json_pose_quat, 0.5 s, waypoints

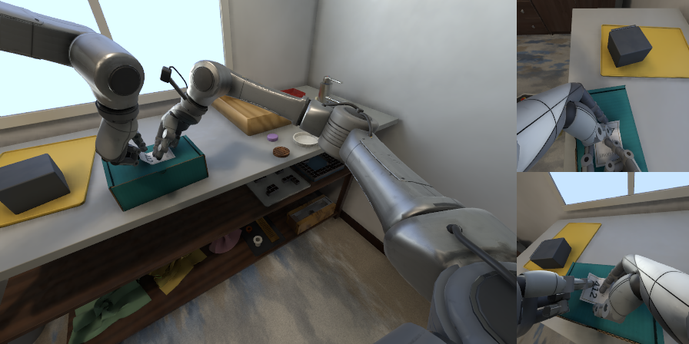R 654 34 98, -41 59 -69, 91 25 -33, 12, tips 15 29 134, 17 68 134, 7 47 80, -11 43 71. L 655 77 109, 59 -30 -75, 32 -77 56, 0, tips 17 -39 134, 17 -62 137, 7 -48 69, -11 -46 61. Base. Head -22 38. Camera 134 -34 392, 73 -30 -62, -38 -92 0
{"right": {"position": [0.654, 0.034, 0.098], "rotation": [0.379, -0.607, -0.692, -0.095], "gripper": 0.012, "thumb": [0.015, 0.029, 0.134], "index": [0.017, 0.068, 0.134], "middle": [0.007, 0.047, 0.080], "ring": [-0.011, 0.043, 0.071]}, "left": {"position": [0.655, 0.077, 0.109], "rotation": [0.238, 0.902, 0.246, 0.262], "gripper": 0.000, "thumb": [0.017, -0.039, 0.134], "index": [0.017, -0.062, 0.137], "middle": [0.007, -0.048, 0.069], "ring": [-0.011, -0.046, 0.061]}, "base": [0.000, 0.000, 0.000], "head": [-0.392, 0.665]}

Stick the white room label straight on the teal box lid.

{"right": {"position": [0.654, 0.034, 0.088], "rotation": [0.379, -0.609, -0.691, -0.087], "gripper": 0.020, "thumb": [0.015, 0.030, 0.134], "index": [0.011, 0.087, 0.136]}, "left": {"position": [0.649, 0.098, 0.111], "rotation": [0.237, 0.902, 0.246, 0.262], "gripper": 0.011, "thumb": [0.016, -0.035, 0.134], "index": [0.015, -0.074, 0.133], "middle": [0.007, -0.048, 0.076], "ring": [-0.011, -0.043, 0.070]}}
